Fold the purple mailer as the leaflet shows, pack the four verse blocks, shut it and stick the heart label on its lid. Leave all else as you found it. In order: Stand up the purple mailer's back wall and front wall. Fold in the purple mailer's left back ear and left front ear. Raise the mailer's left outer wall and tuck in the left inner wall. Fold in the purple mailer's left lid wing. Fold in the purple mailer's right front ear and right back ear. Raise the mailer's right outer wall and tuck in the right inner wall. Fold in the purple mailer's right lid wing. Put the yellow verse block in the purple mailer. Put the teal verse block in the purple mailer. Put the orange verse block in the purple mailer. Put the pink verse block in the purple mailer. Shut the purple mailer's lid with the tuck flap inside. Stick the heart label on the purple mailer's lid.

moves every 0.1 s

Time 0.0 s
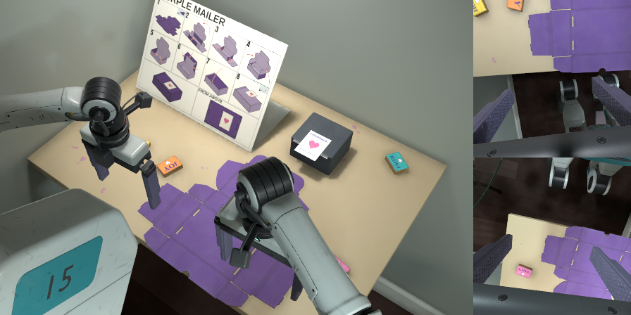C552 R505706350500600500416500555128e536654283 L438722406500600500584500445128e364668401

hold
R501502501500503500500 L501500501499498500500
R502506504500507500500 L503500502497495500493
R503512507500514500500 L506501504494490500500
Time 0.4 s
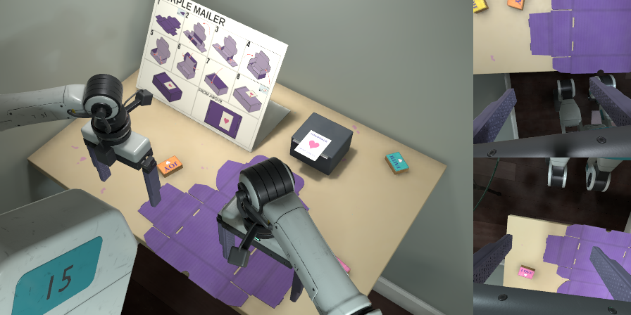C552 R505708351500600500421500561128e536654283 L439722407500600497587498450121e365668401

R505518511500521500500 L509502507491485501495
R506522513500526500500e496498506 L511502509489482501500
R507524515500529500500e495497507 L513501509488481500495
R507524515500530500500e501503510 L513501508488480500500
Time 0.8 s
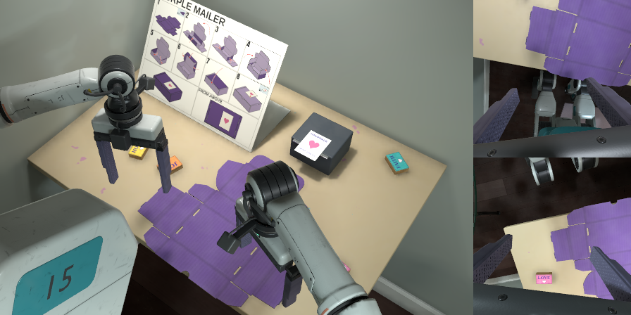C552 R508718357500600500452500588128e534653286 L444723411503598480597493477111e371669403

R507524515500530500500e505507513 L514501509488479501494
R508525515501530500500e502504512 L515501510488479501500
R507525515501530500500e497501511 L514501510488480500495
R507524515500530500500e501505513 L514501510488480500500
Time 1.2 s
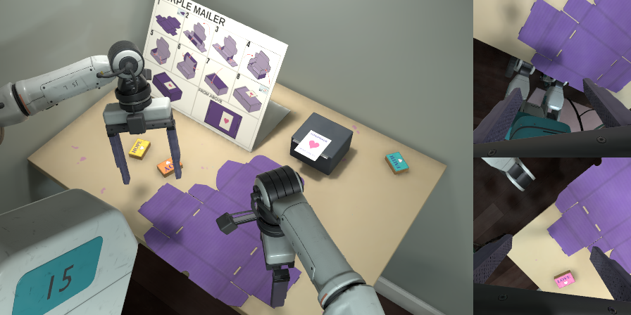C552 R511729363500600500496500600128e535655292 L450723415510593463599493510100e377672406

R507524515500530500500e504509515 L515500510488479500495
R507525515500529500500 L516500510489479500500
R507525515501529499500e502508515 L514500510488479501494
R506525514501528499500e505511515 L514500511488480501500
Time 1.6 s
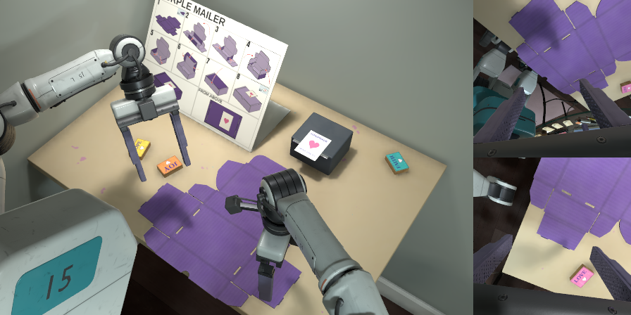C552 R514740370500600500540500591128e536659299 L457723420523585452591499542089e380676409

R506527513500525500500e508515514 L516501511488480500495
R505529509500519500500e508515512 L516500511488479500500
R502530506501511500500 L515500512488479500495
R501525502501505500500 L515500512488479500500
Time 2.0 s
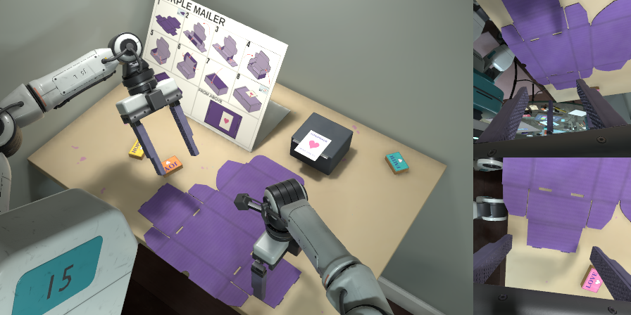C552 R516753374500600500561500579128e539665305 L464723425539575447573510567079e382680411

R501518500 L516500513488479500493
R500510500 L516499513489480500500
R500504500500500500500 L514500512489482500500e498504501
L511500510491485500500
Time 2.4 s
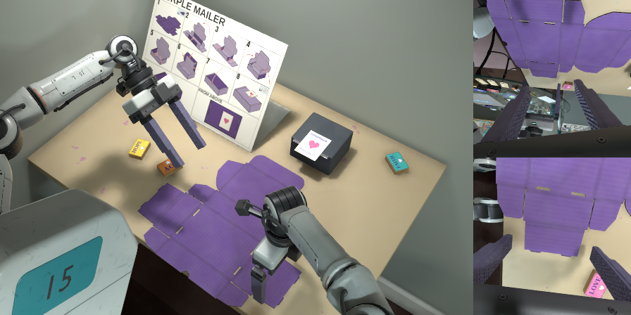C552 R516757374500600500562500578128e539667306 L470723430554566448551524583072e381683412

L508499507494489500500
L504500504497494500500
L502500501499498500500
L501500500
hold
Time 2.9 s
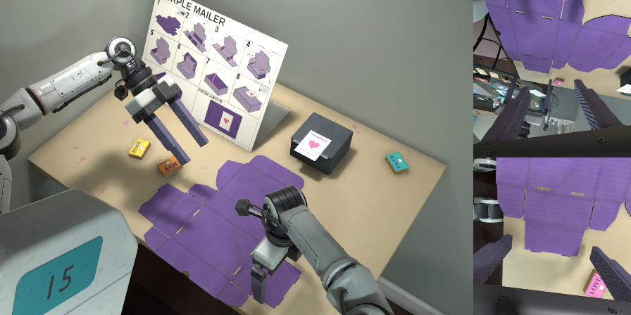C552 R516757374500600500562500578128e539667306 L472723431558564449544528585072e381684412

hold
R500504500
R500509500
R500516500e507512505
R501522501e509516507
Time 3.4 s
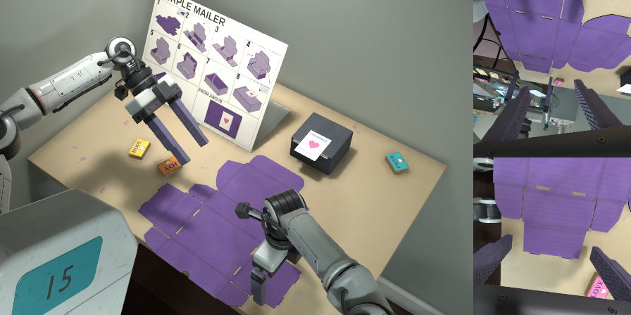C552 R516761374500600500562500578128e541669307 L472723431558564449545527585072e381684412

R501522501
R500517501
R500511500
R500507500
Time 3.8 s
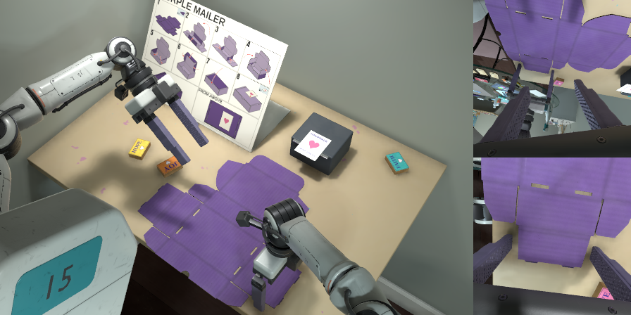C552 R516768374500600500562500578128e543673309 L472723431557564449545527585072e381683412

hold
R500507500
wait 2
R500504500500500500490
R499502499500500500476
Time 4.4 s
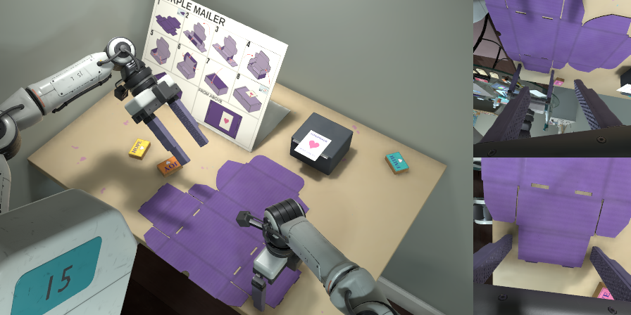C552 R516768374500600500562500578128e543673309 L472723431558564449545527585072e381684412

R499501499
hold
hold
R500500500
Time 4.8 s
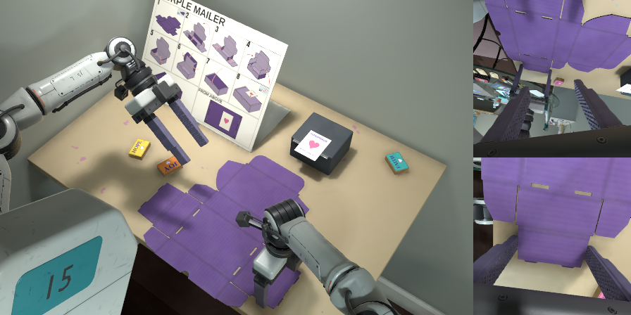C552 R516768374500600500562500578110e543673309 L472723431558564449545527585072e381683412

R500496500504500497500
R500490500508500494500
R499485499511500491500e497485485
R499484498512500490500e499487483
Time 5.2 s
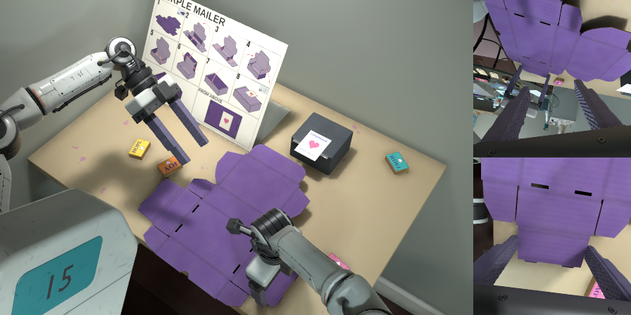C552 R516763373511599513561483577109e542668305 L472723431557564449545527585072e381683412

R501484498513499490500e498487482
R504484498513499490500e496486482
R511485499512498491500e503494480
R519486501511496491500e512504478
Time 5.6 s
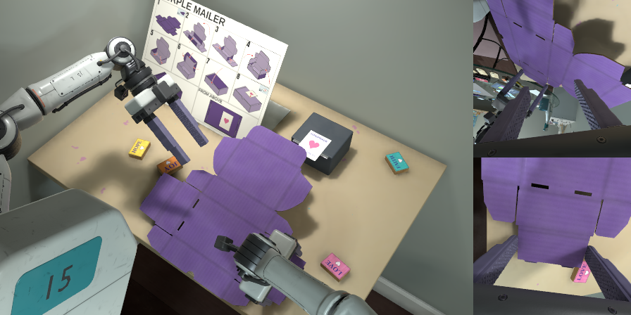C552 R519756373524592532555460573110e542664296 L472723431558564449545527585072e381684412

R528488503511495492500e518512474
R534489504511494493500e524522469
R538491504510494493500e528532466
R539492504509494494500e523533466 L500501500
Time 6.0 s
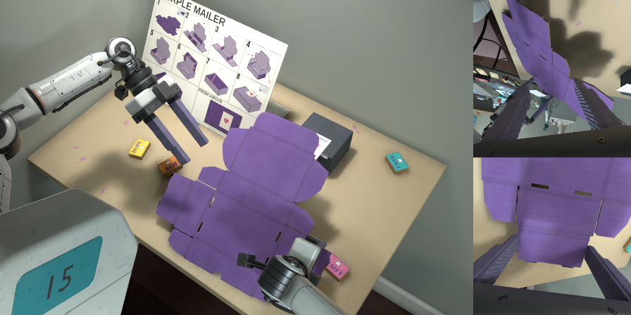C552 R534752375529582549543443570110e552673283 L472723431558564449545527585072e381683412

R535493504508495495500e519533468 L503506500498500501500
R529493503508496495500e513528473 L507511500496500502500
R521495502506497496500 L513518498494500503500
R513497501504498498500 L518521496493500504500
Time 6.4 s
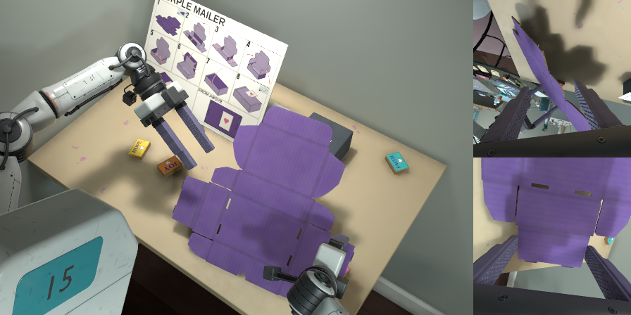C552 R545749376531575559535434566109e558685271 L476729431555563445543535583072e386687413

L524518493494500503500
R502500500 L529513489496500502500
L531507486
L532502484
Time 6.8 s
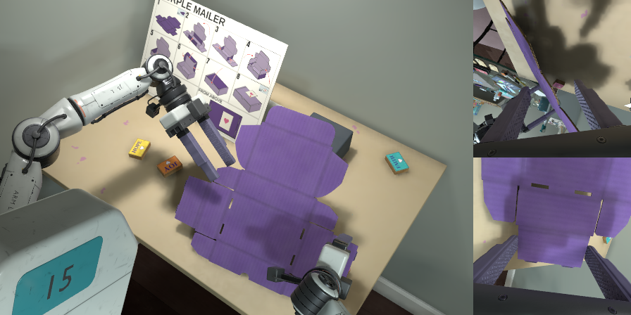C552 R547749376531574559534433566109e558686269 L489734426553561441543540581072e397691414

L530500485500499500500
L527500487
L520500490
L513500493e510497497
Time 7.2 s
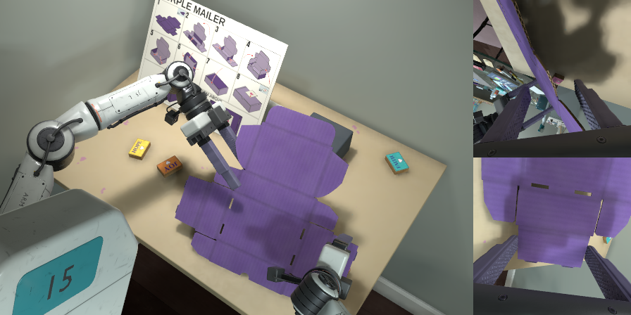C552 R547749376531574559535433566109e558686269 L500734420553561442542541581072e405691412

L506500497
hold
hold
L499499499500500500468
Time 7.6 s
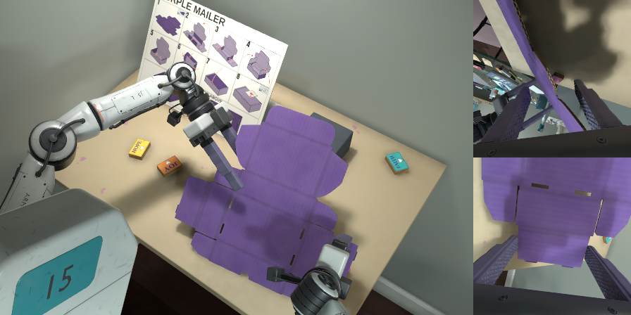C552 R546749376531574559535433566109e558686269 L500734420554561442542541581072e406691412

L498498496500500500460
L497497494500500500460
L496496494500500500460
L497496494500500500460
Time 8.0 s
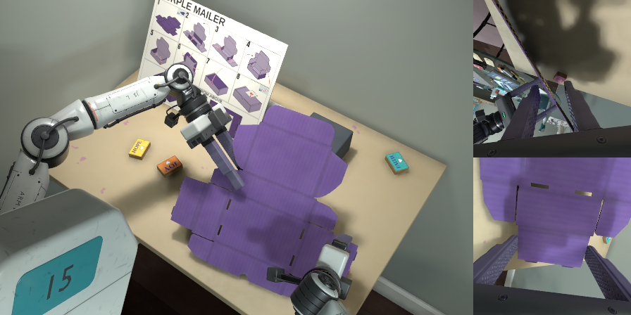C552 R546749376531574559534433566109e558686269 L499732417554561442542541581032e403689412

L497497494500500500460
hold
hold
hold
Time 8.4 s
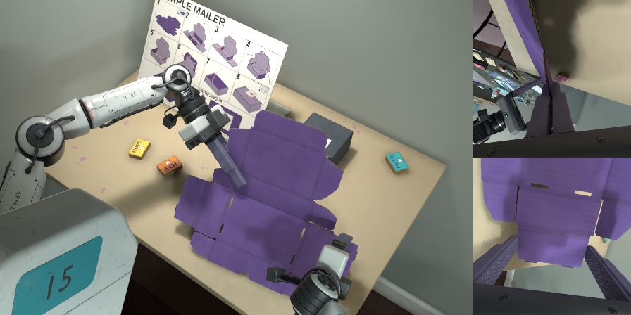C552 R547749376531574560535433565109e558686269 L498732416554561442542541581002e401688412

R500501500499499500500
hold
hold
R501504502502499498500 L500502501502501499500
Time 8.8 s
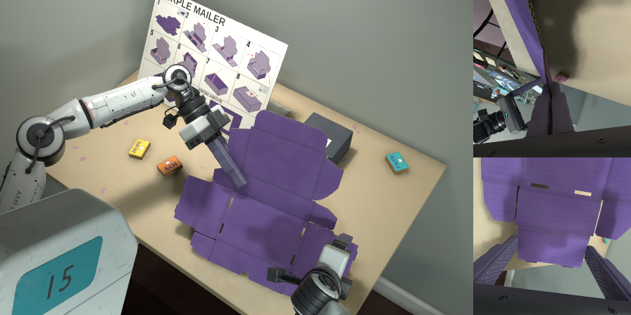C552 R547749376531573560534432565109e558686269 L499732416554561442542541581002e401688412

R502508504505499496500 L501504501504501498500
R502511503506499495500e506518499 L500507500505500498500
R500511502508499496518 L499508499505500498500
R499508501505499497500
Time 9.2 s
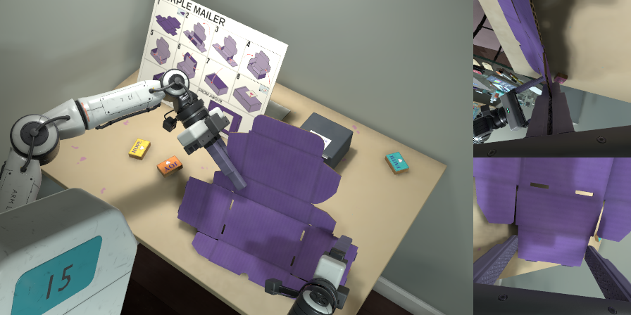C552 R547753377534565568531424557109e560692268 L498734416555562444544535583002e398687412

hold
hold
hold
L500501500
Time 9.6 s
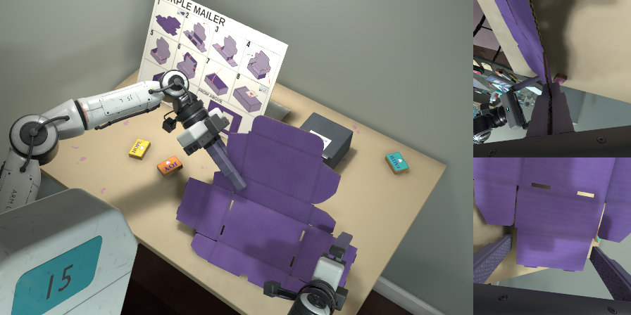C552 R547753377535565568530424558127e560693268 L498734416556562444544535583002e398688413

R500498499501500499500 L500500499
R498491495504500498500 L498493495503500500500
R498484489506500497500 L495485491505500499500
R511482479501500500500 L489480492508500497500
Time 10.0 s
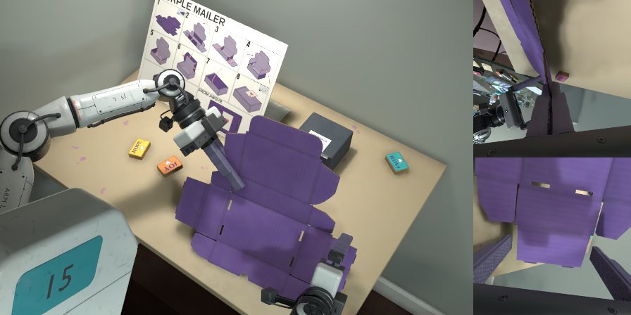C552 R547749374537560571527420554128e560695264 L497730413557563447544531584002e395684412

R525484473495500504500 L484480496510501495500
R520483477493498510500 L478480501511503494500
R505481485492495515500 L473481505512504494500e468487493
R487477495493493520500 L469484506513504494500e464489492
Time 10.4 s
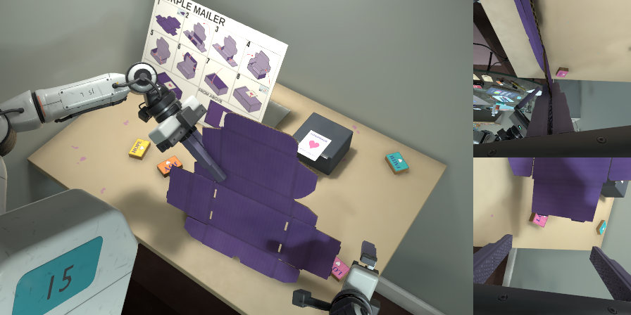C552 R553740365521573565538432563128e557699249 L486721414561566456549511586002e380678410

R472475501494491525500 L469488504513505493500e462495493
R465473504493490527500 L477495507510504495500
R463472505493490528500 L487502510507502496500
R465472505494491527500 L492508503512501493500
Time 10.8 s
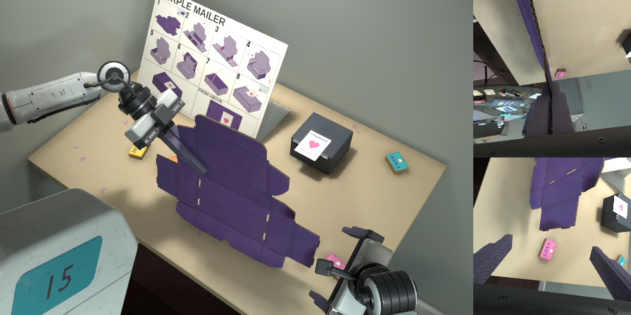C552 R538728367481579558551457575128e557693254 L478720417566566464553493584002e368678408

R468474504495491524500 L491512494519500489500
R475479503497493518500 L490519488523500488500
R484486502498496512500e500495509 L490528487523501488500
R492494502499498507500e499496504 L489532484521501490500
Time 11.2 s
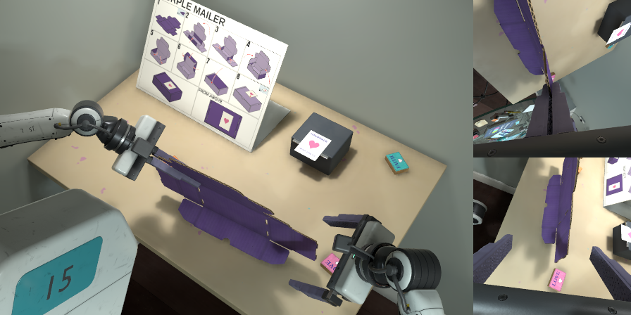C552 R529720368457574552552474581128e558690260 L474727412580558485547454576002e349684404

L488527482518501492500e471523491
R500500500500500500500 L489518482511501494500e478524494
L492511486e487517497
L501502502492500507500e509500507
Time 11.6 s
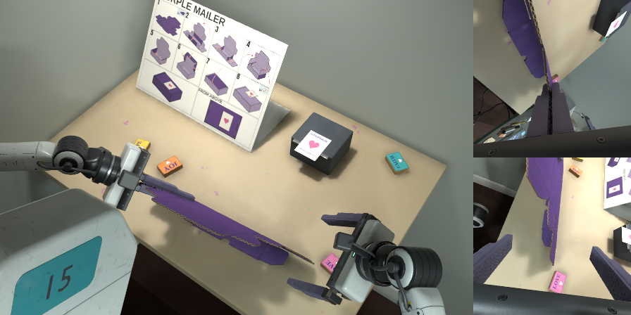C552 R529720368456574551552474581128e558689261 L470733406584554492544442569002e339693400

L511495518480500514500
L517493526475500518500
L519493528474500518500
L519496527476500516500
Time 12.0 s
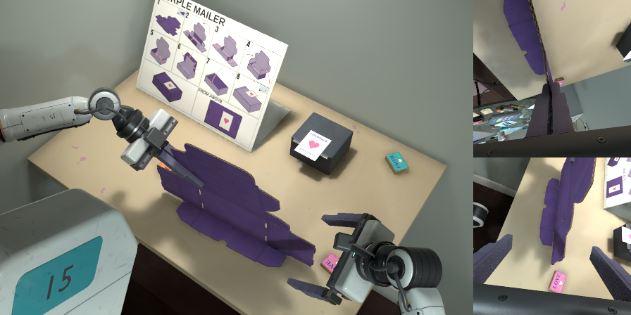C552 R529720368457574551552474581128e558689261 L477730418568566468554485583002e358688409

L518501526479500514500
L517505525483499512500
L517512525495499505500
L517520525508499496500e515507503
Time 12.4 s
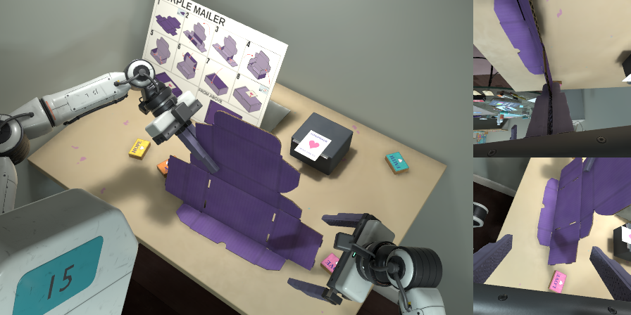C552 R529720368457574551552474581128e558689261 L485733428561566456555505584002e381690414

L510528518519499489500
R500501500 L503535507526499486500
R496505502 L496540497529500484500
R492510503501500501500 L492541489530501483500
